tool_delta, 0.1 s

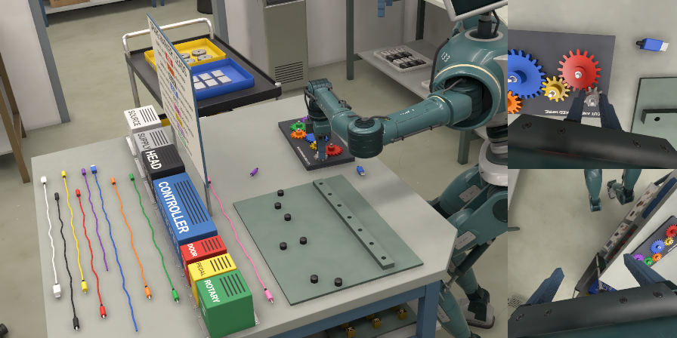R 381 635 1999, 0 100 0, -39 0 -92, 110. L 126 946 1619, 0 100 0, 7 0 -100, 26. Base. Camera 986, -4 52 85, 100 8 0

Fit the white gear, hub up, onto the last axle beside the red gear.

L500500500500500500509
